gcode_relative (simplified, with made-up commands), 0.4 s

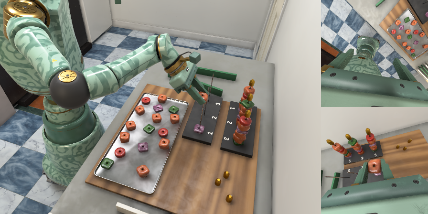R 576 -429 1024, 61 -35 -71, -50 -86 -1, 33. L 343 -67 1237, 0 0 -100, 0 -100 0, 110. Base. Camera 340 -984 1539, 12 71 -69, 98 -17 0

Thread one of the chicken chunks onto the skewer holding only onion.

T1 G91 G1 X7.6 Y3.7 Z1.2 A0.0 B-0.1 C0.3 S30.7
